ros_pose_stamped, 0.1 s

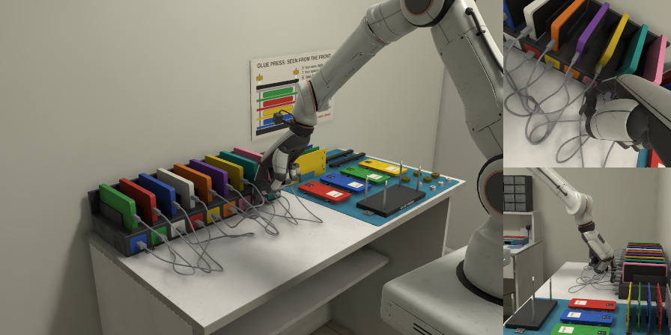R 642 55 60, -37 13 -92, 93 14 -35, 0, tips 46 111 134, 41 155 173, 7 58 91, -14 53 84, -31 53 78. Base. Camera -288 748 572, 79 -51 -34, -55 -84 -2
pose: {position: {x: 0.6422, y: 0.0547, z: 0.0598}, orientation: {x: -0.652, y: -0.732, z: 0.076, w: 0.183}}
gripper: {position: 0.0000}
thumb: {thumb_x: 0.0462, thumb_y: 0.1105, thumb_z: 0.1341}
index: {index_x: 0.0405, index_y: 0.1546, index_z: 0.1726}
middle: {middle_x: 0.0074, middle_y: 0.0575, middle_z: 0.0907}
ring: {ring_x: -0.0144, ring_y: 0.0530, ring_z: 0.0837}
little: {little_x: -0.0313, little_y: 0.0529, little_z: 0.0778}
base: {forward: 0.0000, left: 0.0000, turn_left: 0.000}

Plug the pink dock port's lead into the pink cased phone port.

pose: {position: {x: 0.6449, y: 0.0563, z: 0.0599}, orientation: {x: -0.652, y: -0.732, z: 0.076, w: 0.183}}
thumb: {thumb_x: 0.0461, thumb_y: 0.1104, thumb_z: 0.1342}
index: {index_x: 0.0411, index_y: 0.1563, index_z: 0.1724}
middle: {middle_x: 0.0074, middle_y: 0.0571, middle_z: 0.0905}
ring: {ring_x: -0.0141, ring_y: 0.0531, ring_z: 0.0836}
little: {little_x: -0.0310, little_y: 0.0529, little_z: 0.0786}
base: {forward: 0.0001, left: 0.0000, turn_left: 0.000}
